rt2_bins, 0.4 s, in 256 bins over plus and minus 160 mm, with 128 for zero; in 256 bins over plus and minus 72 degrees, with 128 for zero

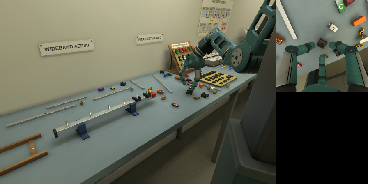R 446 206 58, -1 0 -100, -5 -100 0, 43, tips 0 -30 153, 26 15 153, -26 15 152. Base. Camera -344 186 368, 84 34 -44, 37 -93 0

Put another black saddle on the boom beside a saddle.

0 126 128 107 128 128 129 181 128 128 128 128 128 128 128 128 128 128 128 128
